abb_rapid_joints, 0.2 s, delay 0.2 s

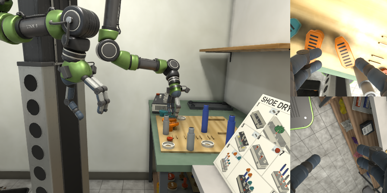R joints -1 -46 139 0 -111 1, 199 -220 239, 37 0 -93, 93 0 37, 60, tips 0 -39 145, 12 38 146, -12 38 146. L joints 39 -16 98 40 -88 80, 329 329 101, 0 0 -100, 53 -85 0, 54, tips 0 36 145, 12 -36 147, -12 -35 147. Torso joints 839. Base. Camera 520 -684 396, -32 92 -21, 94 33 1
T_ROB_R: MoveAbsJ [-0.8,-45.8,138.9,0.3,-111.3,0.8], vmax, fine, tool0;
T_ROB_R: g_MoveTo 59.6;
T_ROB_R: Set_thumb [0.0,-39.1,145.1];
T_ROB_R: Set_index [11.5,37.6,146.3];
T_ROB_R: Set_middle [-11.5,37.6,146.3];
T_ROB_L: MoveAbsJ [38.7,-15.6,97.5,39.8,-87.7,79.6], vmax, fine, tool0;
T_ROB_L: g_MoveTo 54.3;
T_ROB_L: Set_thumb [0.0,35.9,145.2];
T_ROB_L: Set_index [11.5,-35.7,146.8];
T_ROB_L: Set_middle [-11.5,-35.3,146.9];
Set_torso [838.6];
Set_base [0.0,0.0,0.0];

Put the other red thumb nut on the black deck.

T_ROB_R: MoveAbsJ [-0.7,-45.8,138.9,0.3,-111.3,0.8], vmax, fine, tool0;
T_ROB_R: g_MoveTo 60.0;
T_ROB_R: Set_thumb [0.0,-39.6,144.9];
T_ROB_R: Set_index [11.5,37.4,146.4];
T_ROB_R: Set_middle [-11.5,37.4,146.4];
T_ROB_L: MoveAbsJ [35.1,-17.1,102.6,40.2,-86.7,86.6], vmax, fine, tool0;
T_ROB_L: g_MoveTo 55.0;
T_ROB_L: Set_thumb [0.0,36.2,145.2];
T_ROB_L: Set_index [11.5,-35.8,146.7];
T_ROB_L: Set_middle [-11.5,-35.2,146.9];
Set_base [0.0,0.1,0.0];
